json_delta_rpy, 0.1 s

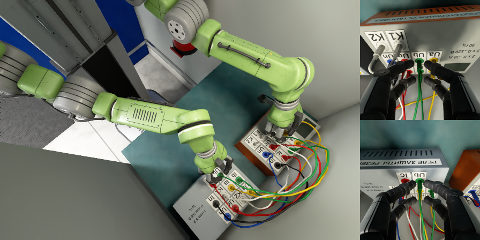R 606 -32 150, 49 -7 -87, 12 99 -1, 13, tips 18 -14 147, 18 14 147, -18 15 147, -18 -15 146. L 694 210 151, 47 -8 -88, 19 98 1, 18, tips 18 15 147, 18 -19 147, -18 -15 146, -18 16 147. Base. Camera 542 -99 746, -24 19 -95, 76 65 -6

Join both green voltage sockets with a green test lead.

{"right": {"position": {"x": -1.9, "y": 0.5, "z": 21.1}, "rotation": {"roll": 0.4, "pitch": 1.9, "yaw": 0.0}, "grip": 0.14, "thumb": {"thumb_x": 0.0, "thumb_y": -3.3, "thumb_z": 0.0}, "index": {"index_x": 0.0, "index_y": 3.3, "index_z": 0.0}, "middle": {"middle_x": 0.0, "middle_y": 3.8, "middle_z": -0.2}, "ring": {"ring_x": 0.0, "ring_y": -3.6, "ring_z": 0.1}}, "left": {"position": {"x": -2.4, "y": 0.2, "z": 21.6}, "rotation": {"roll": 0.1, "pitch": 1.7, "yaw": 0.7}, "grip": 0.20, "thumb": {"thumb_x": 0.0, "thumb_y": 3.5, "thumb_z": 0.0}, "index": {"index_x": 0.0, "index_y": -3.3, "index_z": -0.2}, "middle": {"middle_x": 0.0, "middle_y": -4.1, "middle_z": -0.1}, "ring": {"ring_x": 0.0, "ring_y": 2.9, "ring_z": -0.2}}}
